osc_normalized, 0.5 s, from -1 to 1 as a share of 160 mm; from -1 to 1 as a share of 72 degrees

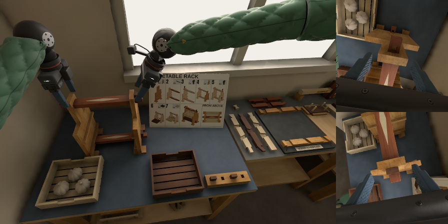R 821 294 325, 4 51 -86, 100 -8 0, 78. L 842 548 322, 0 -1 -100, 99 -10 0, 78. Camera 327 294 711, 67 -17 -72, -22 -98 2

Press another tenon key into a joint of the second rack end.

[0.042, -0.539, 0.046, 0.015, 0.008, -0.001, 0.27, -0.132, -0.231, 0.146, -0.060, 0.025, -0.402, 0.31]
